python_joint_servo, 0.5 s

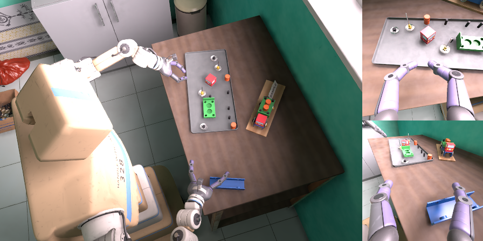R joints 17 43 -67 110 8 -15 123, 386 -81 64, 63 68 -37, 74 -67 2, 126, tips 0 -74 146, 0 74 147. L joints 5 36 7 106 -60 -41 150, 463 370 75, 67 -16 -73, -23 -97 0, 22, tips 0 19 146, 0 -19 146. Torso joints 538. Base. Camera 222 -399 1257, 11 42 -90, 93 -37 -6
right.servo_j([0.292, 0.747, -1.176, 1.913, 0.148, -0.260, 2.155])
right.gripper.move(0.126)
right.move_thumb(0.000, -0.074, 0.146)
right.move_index(0.000, 0.074, 0.147)
left.servo_j([0.081, 0.637, 0.117, 1.850, -1.042, -0.715, 2.626])
left.gripper.move(0.022)
left.move_thumb(0.000, 0.019, 0.146)
left.move_index(0.000, -0.019, 0.146)
torso.move(0.538)
base.move(0.000, 0.000, 0.000)

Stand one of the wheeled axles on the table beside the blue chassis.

right.servo_j([0.612, 0.842, -1.165, 1.841, -0.307, -0.069, 2.266])
right.gripper.move(0.105)
right.move_thumb(0.000, -0.059, 0.146)
right.move_index(0.000, 0.059, 0.147)
left.servo_j([0.160, 0.547, -0.001, 1.853, -1.015, -0.813, 2.594])
left.move_index(0.000, -0.019, 0.147)
